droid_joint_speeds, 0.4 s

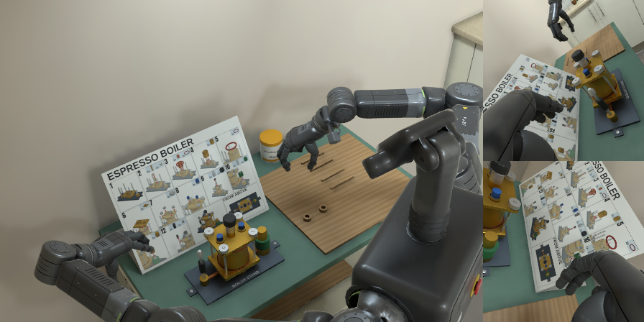R joints 65 79 -63 116 80 -56 9, 442 -318 198, 0 0 -100, 88 47 0, 45, tips 15 17 124, 24 77 125, 6 77 125, -10 40 66, -21 39 60. L joints 78 22 -45 31 103 -98 -88, 596 193 209, -3 -28 -96, 10 95 -28, 96, tips 15 12 123, 21 -106 124, 4 -106 125, -13 -107 122, -28 -104 102. Torso joints 291. Base. Camera -147 727 1281, 45 -60 -66, -83 -56 -6

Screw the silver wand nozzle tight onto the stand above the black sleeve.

[0.00, 0.00, 0.00, 0.00, 0.00, 0.00, 0.00, 0.53, 0.000, 0.000, 0.000, 0.000, 0.000, 0.000, 0.000, 0.000, 0.000, 0.000, 0.000, 0.000, 0.000, 0.000, 0.000, 0.00, 0.01, 0.00, 0.02, 0.00, 0.00, 0.01, 0.00, 0.000, 0.000, 0.000, 0.000, 0.000, 0.000, 0.000, 0.000, 0.000, 0.000, 0.000, 0.000, 0.000, 0.000, 0.000, 0.000, 0.000, 0.000, 0.000]
